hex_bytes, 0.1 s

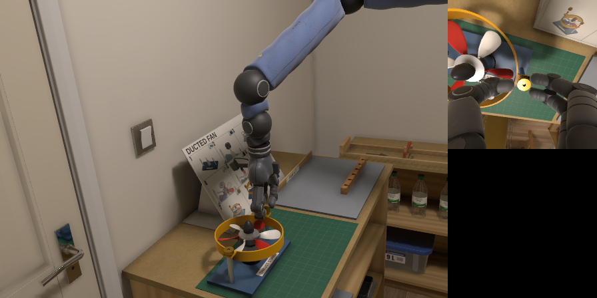R 59 595 1067, 2 100 6, 33 -6 94, 27, tips 0 -26 158, 15 23 160, -15 24 160. Base. Camera 705, -3 35 94, 100 10 0

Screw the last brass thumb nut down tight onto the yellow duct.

7FB7FD7FF7FD82859CD648008208018007E57FF8007DF7FA800800800
